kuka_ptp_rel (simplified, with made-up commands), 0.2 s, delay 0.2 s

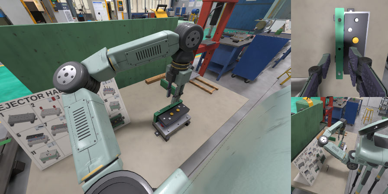R joints -1 112 65 108 61 104 -24, 434 -348 194, 0 0 -100, -100 3 0, 34. Torso joints 618. Base. Camera 224 -48 503, 61 -42 -67, -57 -82 0

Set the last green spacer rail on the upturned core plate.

PTP_REL {A1 -0.13, A2 -0.04, A3 -0.09, A4 0.08, A5 -0.02, A6 0.00, A7 0.03}
SET_base({forward -3.1, left -9.5, turn_left 0.39})
